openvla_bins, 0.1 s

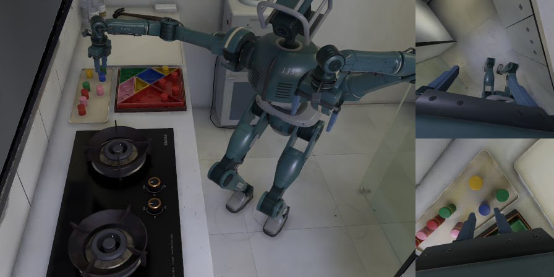R -479 -320 1718, -13 71 69, 37 -61 70, 41. L 319 -61 1177, -6 74 67, -78 -45 43, 110. Base. Camera 1021, 6 -74 -67

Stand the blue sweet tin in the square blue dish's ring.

128 128 128 128 128 128 95 128 128 128 128 128 128 255 128 128 128
